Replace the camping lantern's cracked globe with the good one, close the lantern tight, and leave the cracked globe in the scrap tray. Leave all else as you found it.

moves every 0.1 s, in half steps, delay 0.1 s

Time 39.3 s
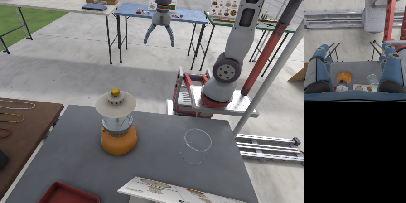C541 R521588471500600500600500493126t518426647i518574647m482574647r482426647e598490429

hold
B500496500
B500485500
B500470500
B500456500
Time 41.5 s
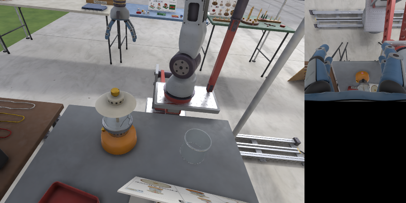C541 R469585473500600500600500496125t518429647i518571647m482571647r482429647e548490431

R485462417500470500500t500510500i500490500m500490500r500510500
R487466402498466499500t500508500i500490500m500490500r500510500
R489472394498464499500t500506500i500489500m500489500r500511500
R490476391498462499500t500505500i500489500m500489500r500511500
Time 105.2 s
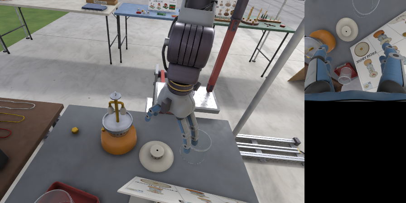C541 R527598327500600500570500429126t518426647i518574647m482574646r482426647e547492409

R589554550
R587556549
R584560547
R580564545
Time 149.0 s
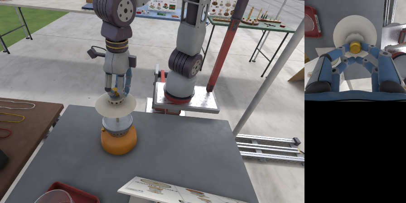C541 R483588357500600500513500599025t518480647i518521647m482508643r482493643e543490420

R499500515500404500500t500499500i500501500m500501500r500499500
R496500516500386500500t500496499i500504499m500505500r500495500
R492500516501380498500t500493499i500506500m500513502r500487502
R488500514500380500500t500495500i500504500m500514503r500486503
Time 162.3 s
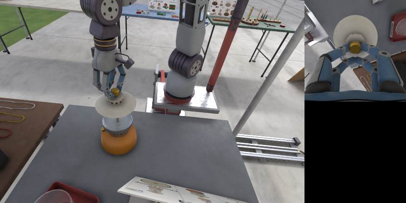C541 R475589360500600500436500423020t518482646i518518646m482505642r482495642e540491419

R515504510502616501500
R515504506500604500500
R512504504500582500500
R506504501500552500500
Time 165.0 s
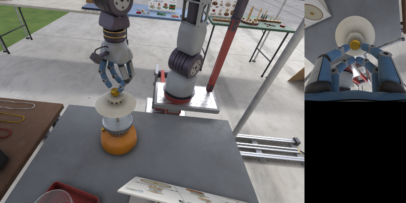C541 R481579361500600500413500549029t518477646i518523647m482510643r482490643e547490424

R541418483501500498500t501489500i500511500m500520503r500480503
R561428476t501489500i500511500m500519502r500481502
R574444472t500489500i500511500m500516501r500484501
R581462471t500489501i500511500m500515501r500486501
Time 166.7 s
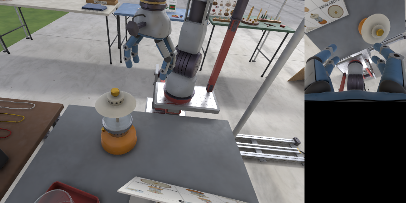C541 R505560352500600500413500549090t518447647i518553647m482553647r482448647e554489432

done
